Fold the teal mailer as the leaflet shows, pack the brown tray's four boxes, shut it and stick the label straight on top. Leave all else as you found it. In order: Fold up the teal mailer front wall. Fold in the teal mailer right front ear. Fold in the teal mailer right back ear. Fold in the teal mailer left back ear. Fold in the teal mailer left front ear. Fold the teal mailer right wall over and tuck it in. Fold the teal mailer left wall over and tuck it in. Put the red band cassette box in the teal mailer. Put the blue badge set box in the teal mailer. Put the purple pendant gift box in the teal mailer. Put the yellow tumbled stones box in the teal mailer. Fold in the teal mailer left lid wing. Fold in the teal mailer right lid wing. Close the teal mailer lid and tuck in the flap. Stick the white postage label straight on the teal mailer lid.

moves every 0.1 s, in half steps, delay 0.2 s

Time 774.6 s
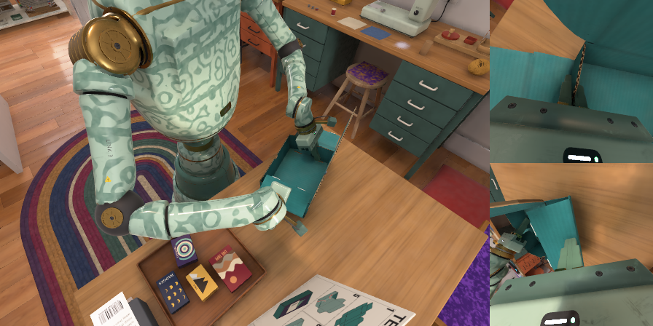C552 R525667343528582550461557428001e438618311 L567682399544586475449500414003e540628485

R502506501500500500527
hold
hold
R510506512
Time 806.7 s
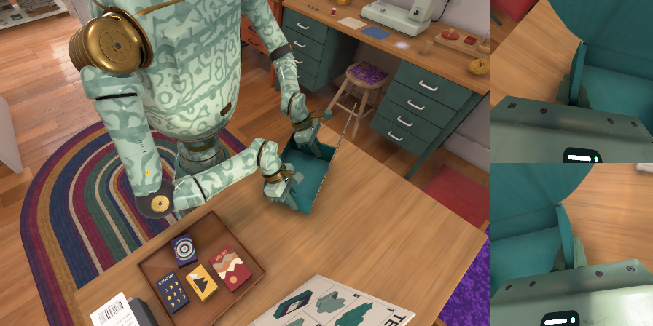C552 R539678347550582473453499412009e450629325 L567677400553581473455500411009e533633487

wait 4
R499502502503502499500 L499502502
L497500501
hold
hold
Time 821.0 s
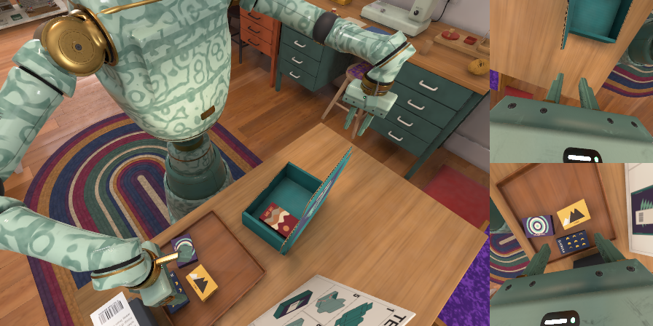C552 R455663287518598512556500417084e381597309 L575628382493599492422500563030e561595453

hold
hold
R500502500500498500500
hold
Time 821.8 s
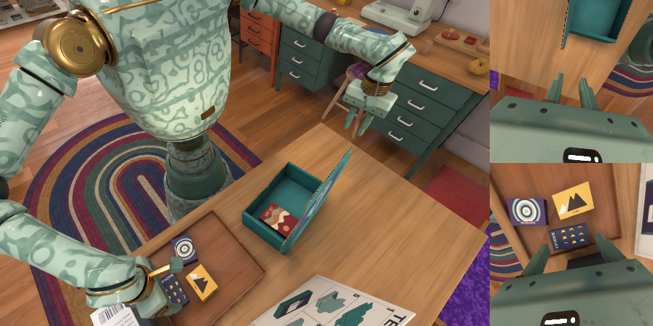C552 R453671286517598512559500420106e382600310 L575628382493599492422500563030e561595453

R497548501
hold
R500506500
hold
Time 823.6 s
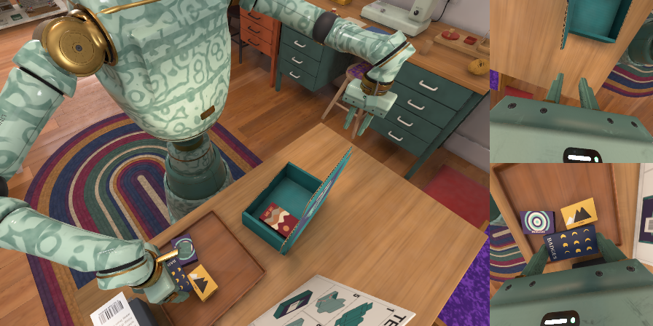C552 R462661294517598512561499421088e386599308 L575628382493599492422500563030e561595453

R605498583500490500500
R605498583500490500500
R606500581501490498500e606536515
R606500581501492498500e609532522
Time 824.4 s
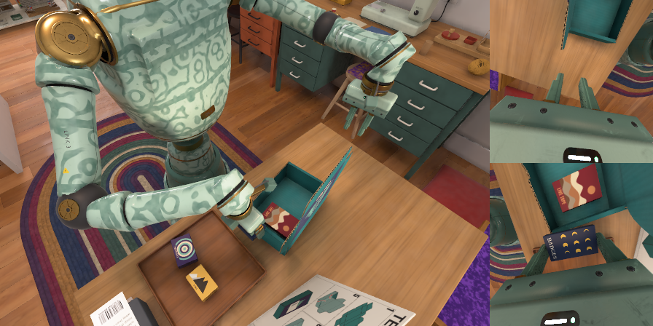C552 R506660329514598515571501430088e430615315 L575629382493599492422500563030e561594453

R605498583501492498500
R605498583501490498500e611490564
R597500576499492497500
R561500547499496497500
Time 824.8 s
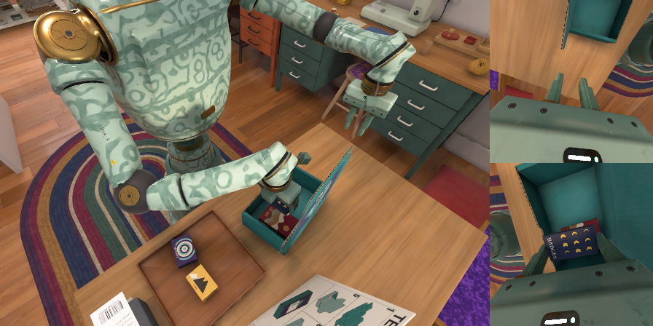C552 R528660347513598516576501435088e453615327 L575628382493599492422500563030e561594453

R521500517
hold
hold
hold
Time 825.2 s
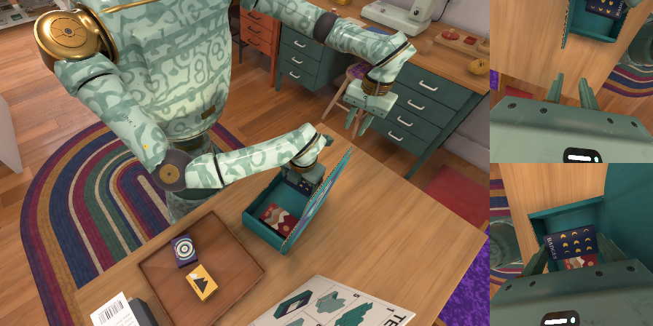C552 R539659355513598516578500437088e461613333 L575628382493599492422500563030e561594453

hold
R502544501
R503586503
R502598505
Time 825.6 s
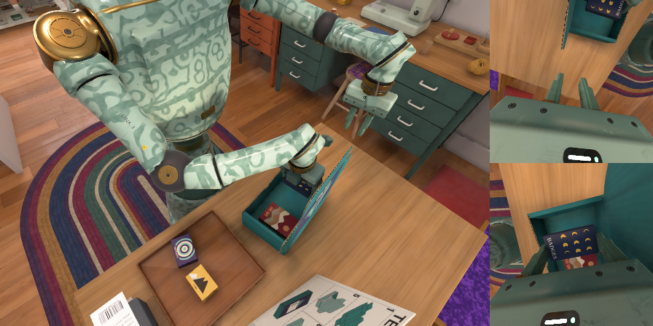C552 R539660355513598516578500437088e460614334 L575629382493599492422500563030e561594453

R501584503
R500564500
R500546500
R500526500
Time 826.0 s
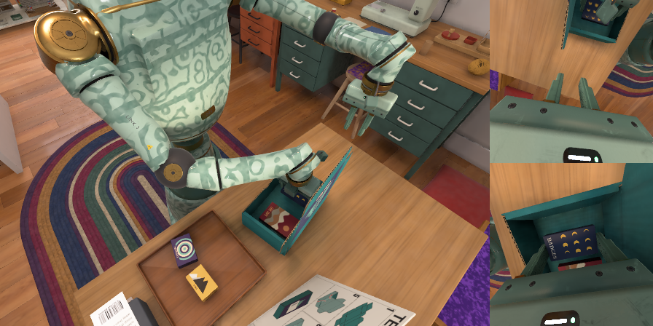C552 R539678356512598516578500437088e461619340 L575629382493599492422500563030e561595453

R500510500
hold
hold
R500502500500500500510
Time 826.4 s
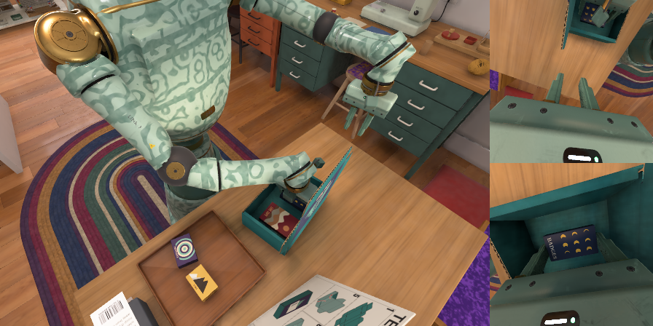C552 R539683356513598516578500437088e460619341 L575628382493599492422500563030e561594453

hold
hold
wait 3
R500446500
R498392499
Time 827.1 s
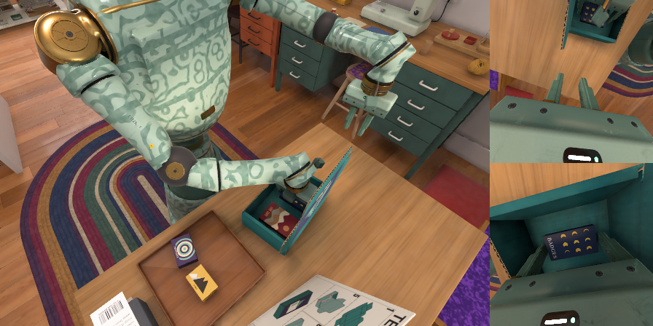C552 R539683356513598516578500437098e460619341 L575629382493599492422500563030e561595453

R491368496500504500500
R479380492501514503500
R451424477502534505500
R424470463503552508500
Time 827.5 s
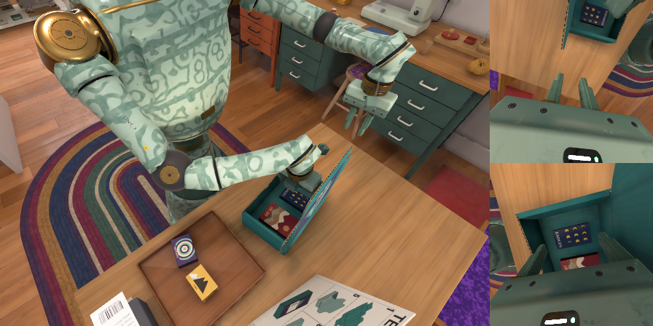C552 R538661355514598515576499435098e459614332 L575628382493599492422500563030e561595453

R409498457503560510500
R408506456503564510500
R408508456503564510500
R408510456503564510500
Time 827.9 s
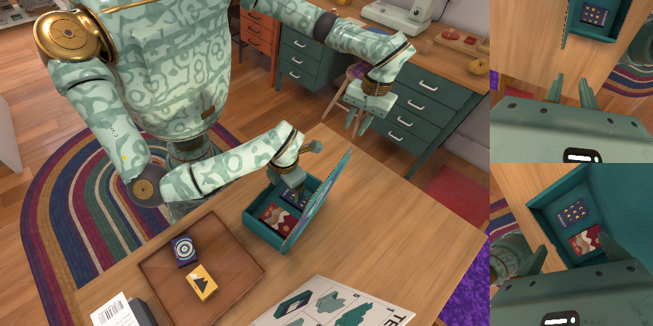C552 R523654347515598511547502412098e444615321 L575628381493599492422500563030e561595453

R406508455503564510500
R406508455503564510500e417484466
R406508455503564510500
R408510456501564509500
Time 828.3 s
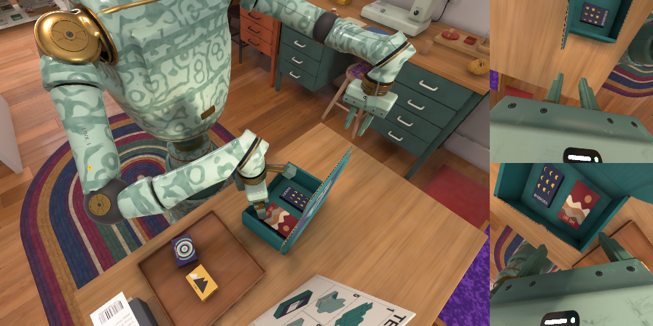C552 R504655338514599505502505400098e426613312 L575629382493599492422500563030e561595453

R408510456501564509500
R406508455502564507500
R406508455503564508500
R408508456503564510500
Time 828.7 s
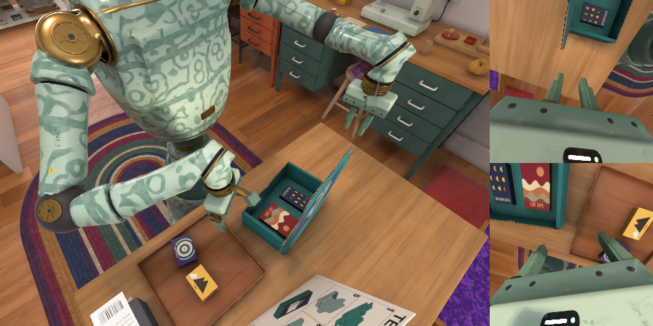C552 R485656328510599500457504410098e408608308 L575629382493599492422500563030e561595453

R407510458501564509500
R411520459502562507500
R427552466502550505500
R446576473500536504500
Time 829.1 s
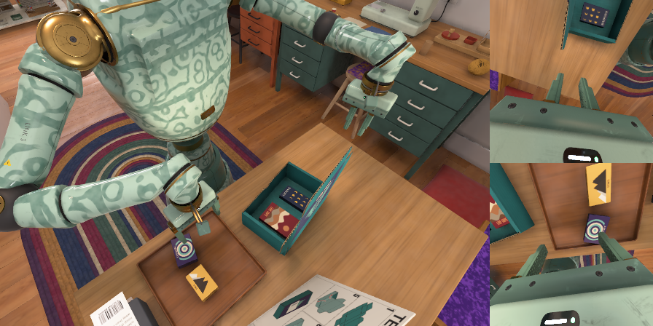C552 R466657318505600497420502440098e390598306 L575629382493599492422500563030e561595453

R471558487500520504500
R489522496499506502500
hold
R499502502
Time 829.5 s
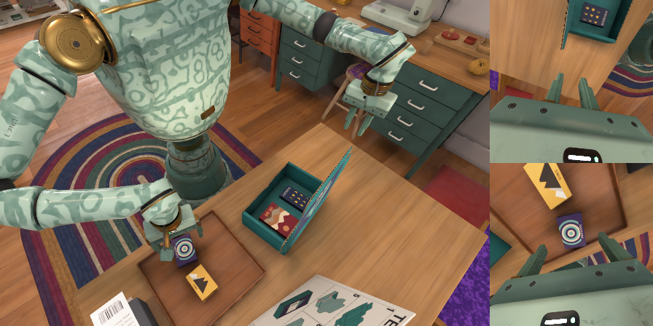C552 R456669314501600497409500460098e385599308 L575629382493599492422500563030e561595453

R500508500500500500473
R502532494
R502558490
R500566494e505532515
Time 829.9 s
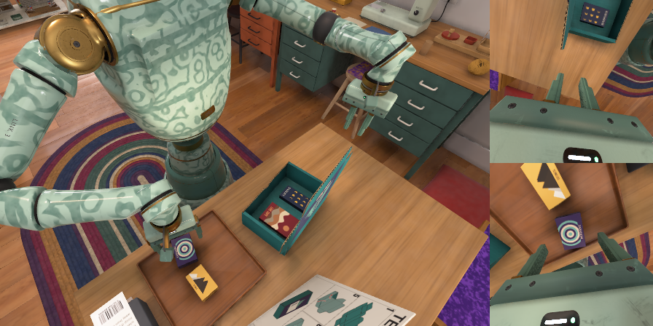C552 R456670314501600497409500459070e386600308 L575628382493599492422500563030e561594453

R499558497
R500536500
R499514502
hold
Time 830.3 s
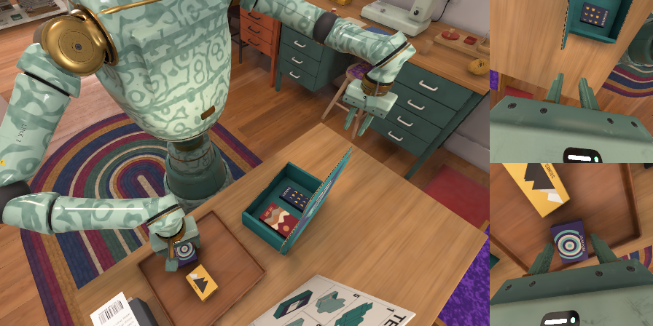C552 R456682312501600497409500459071e387606311 L575628382493599492422500563030e561595453

hold
R500502500500500500472
hold
hold
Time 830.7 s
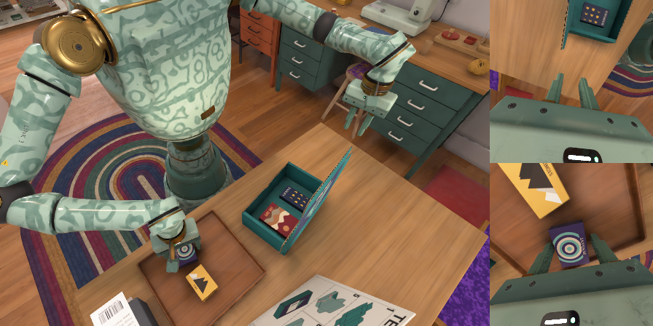C552 R456682312501600497409500459069e387606311 L575628382493599492422500563030e561595453

hold
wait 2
R500452500
R506406502
R530398511500494500500
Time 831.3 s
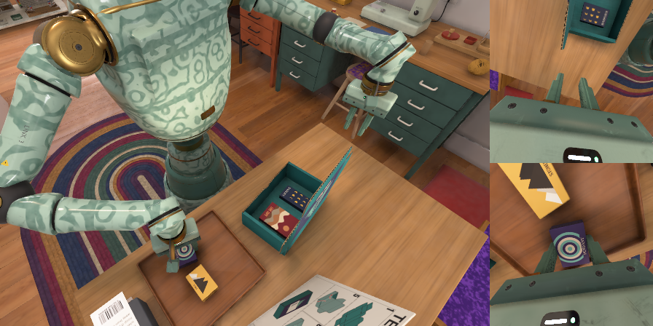C552 R456682313501600497409500459053e387604311 L575629382493599492422500563030e561595453

R562418524500488500500
R591452531500482500500
R608480537500478500500
R615496540500476500500
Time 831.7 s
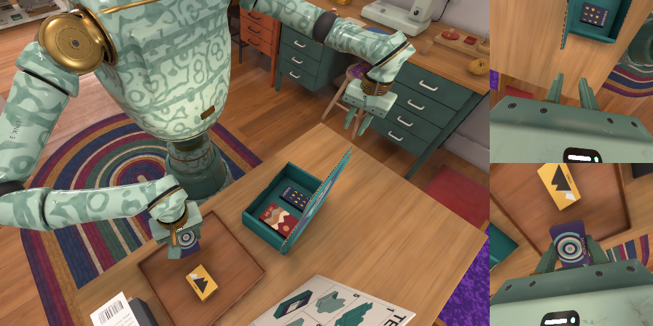C552 R465662316502600497411500454053e396603307 L575628382493599492422500563030e561595453

R617498541500478500500
R615498540500478500500
R615498540499478497500
R615498540499476497500e614510533
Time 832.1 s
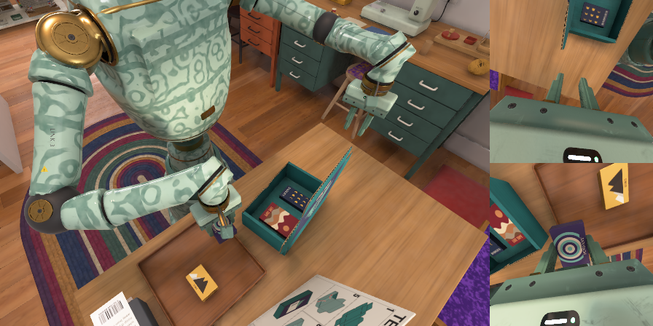C552 R489661324501600498420500440053e421611310 L575628382493599492422500563030e561595453

R615498540499476497500e612504543
R618498539499478497500e610494548
R608498537499480497500e601488549
R568500524499486497500
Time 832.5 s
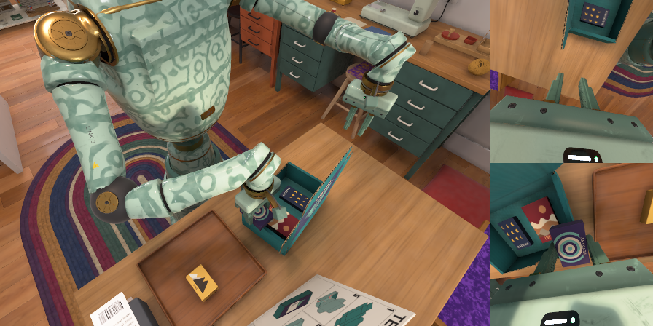C552 R513660333501600498431499427053e445612319 L575628382493599492422500563030e561594453

hold
R501502498
hold
R500510500
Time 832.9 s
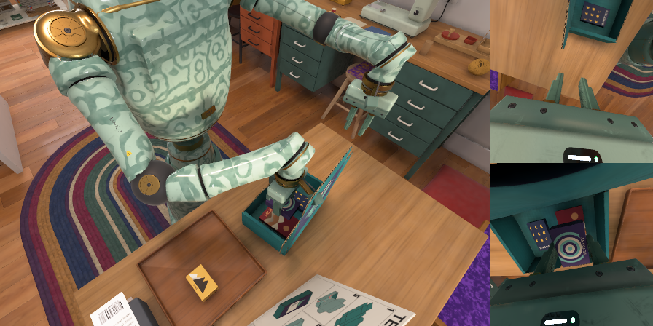C552 R525659337502600497438499422053e453611324 L575629382493599492422500563030e561594453

R497540501
R493570502
R493576502
R496566500
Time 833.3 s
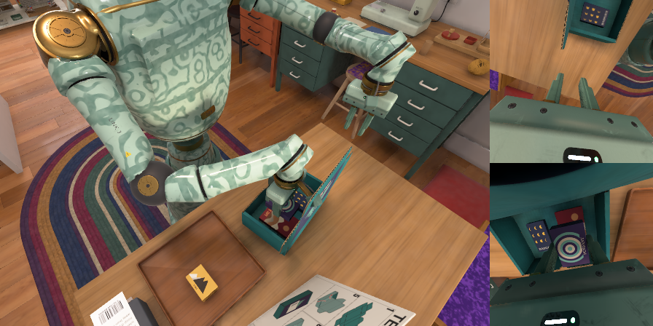C552 R525665337502600498438499422053e452614326 L575629382493599492422500563030e561594453

R500552500
R500538500
R500520500
hold
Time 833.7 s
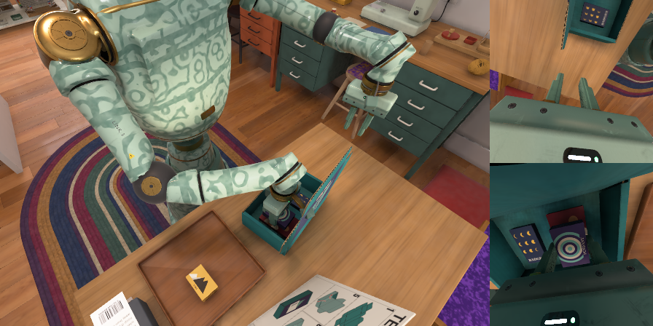C552 R524677337502600498438499422053e452618329 L575629382493599492422500563030e561594453

hold
hold
R500504500500500500516
hold
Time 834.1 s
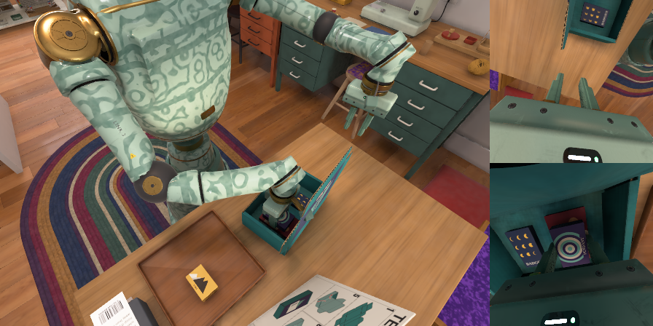C552 R524678337502600497438500422053e451618329 L575628382493599492422500563030e561594453

hold
hold
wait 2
R500450500
R498400499
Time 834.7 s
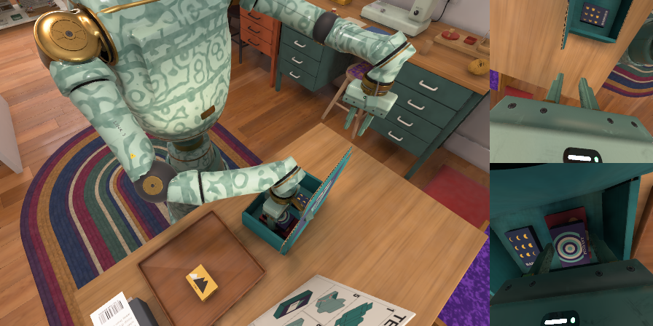C552 R524679337502600497438500422069e451618329 L575629382493599492422500563030e561594453

R495388496
R486408491500502500500
R461442468498504499500
R433472445497506497500
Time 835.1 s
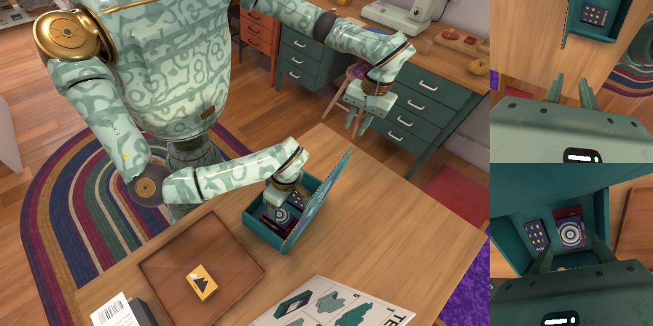C552 R523658336503600497437500422069e451612322 L575628382493599492422500563030e561594453

R413494426495508496500
R405506419495508496500
R403510418494508493500
R403510418494508493500e385490471
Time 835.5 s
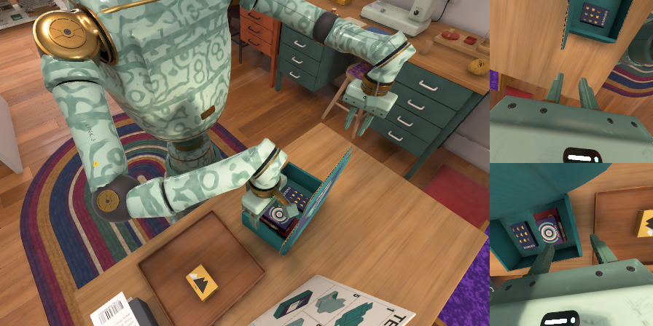C552 R507655322507600494433500425069e433610312 L575628381493599492422500563030e561595453

R403510418493510495500e388484481
R403512418493510495500e390476486
R403514418493508495500
R408522422493508495500
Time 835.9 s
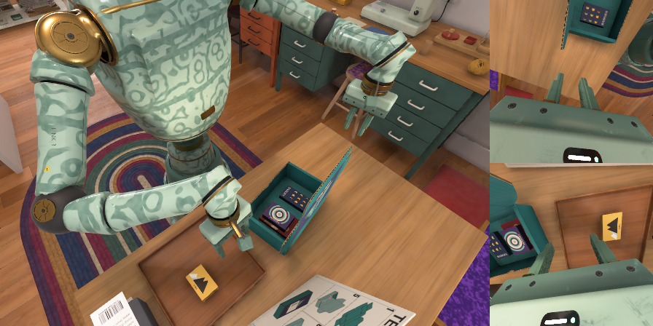C552 R487656305511599489429500430069e409607307 L575628382493599492422500563030e561594453

R427552438495506496500
R451576460497504497500
R476560480
R492524493498502499500
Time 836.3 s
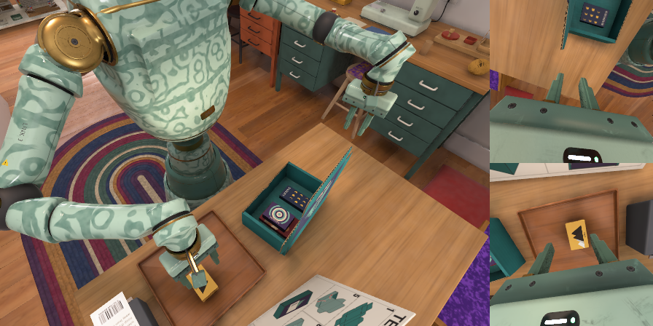C552 R472666291513598485426500433069e393604308 L575628382493599492422500563030e561595453

hold
hold
R502532507500500500497
R502562511
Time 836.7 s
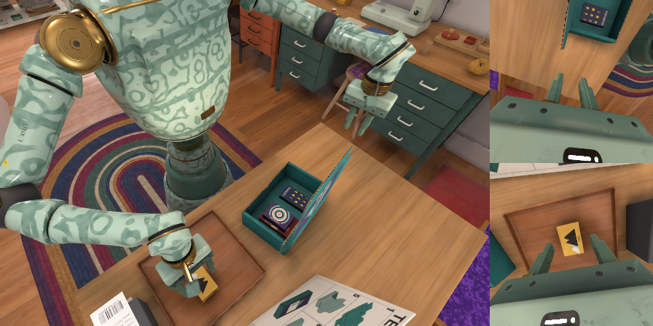C552 R471669290514598484425500434069e392605309 L575628382493599492422500563030e561595453

R502570511
R500558504
R499534502
R500512500
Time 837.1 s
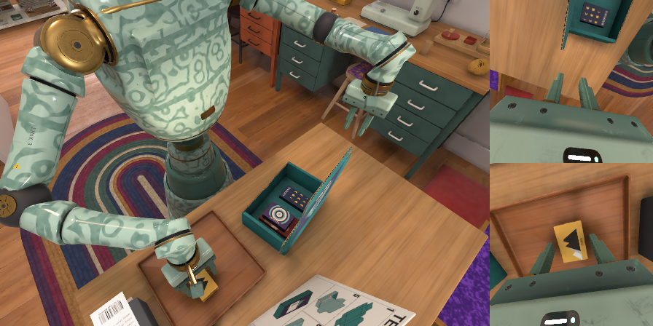C552 R471681292513598485425500433066e394611312 L575629382493599492422500563030e561595453

hold
hold
R499502502500500500472
hold
hold
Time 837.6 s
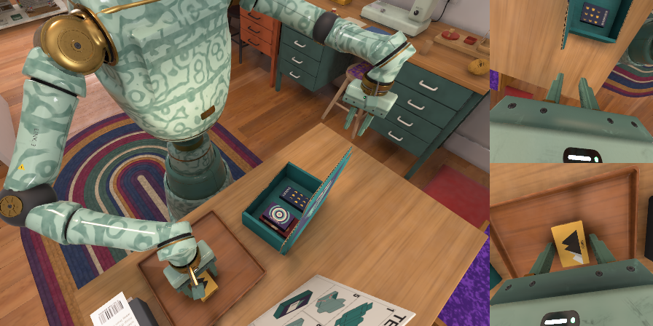C552 R471682292514598485425500433062e395611312 L575628382493599492422500563030e561595453

hold
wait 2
R500450500
R507400505
R530394527500498500500
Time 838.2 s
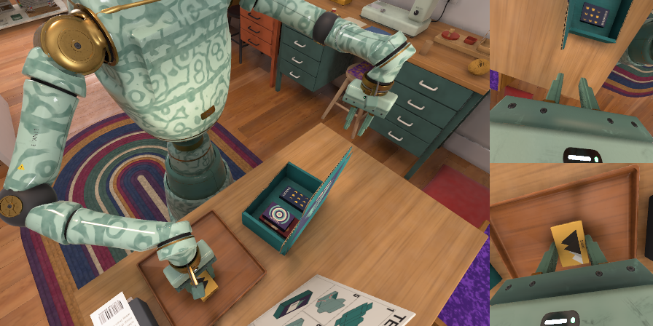C552 R471679292514598484425500434049e394610311 L575629381493599492422500563030e561595453

R557420554500496500500
R581454574500494500500
R593482583502494501500
R598496587502492501500
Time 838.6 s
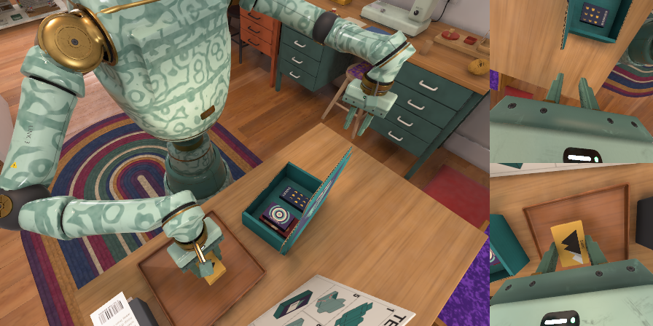C552 R481661302514598484427500432049e401608308 L575628382493599492422500563030e561595453

R598498587500492500500
R597498588498494499500
R597498588501494498500
R598498587501492498500e606514543
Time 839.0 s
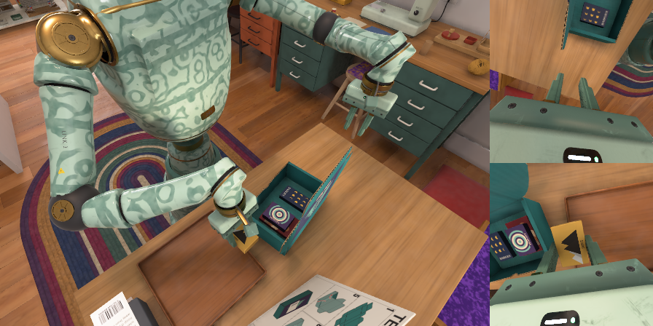C552 R502661320514598485430499428049e424615313 L575628382493599492422500563030e561595453

R596498586501492498500e605510549
R595498588501494498500
R595498588501494498500
R598498587498492499500
